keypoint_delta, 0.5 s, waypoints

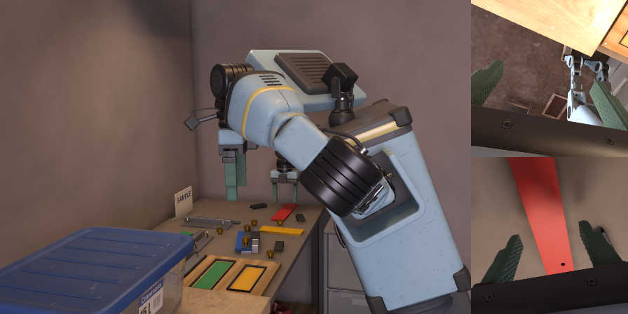R 190 527 1935, 0 100 0, 94 0 -35, 71. L -5 224 926, 0 100 -1, 16 1 99, 110. Base. Camera 589, -1 17 98, 100 3 0

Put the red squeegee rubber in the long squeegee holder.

R491546485501501500501501501 L500500500
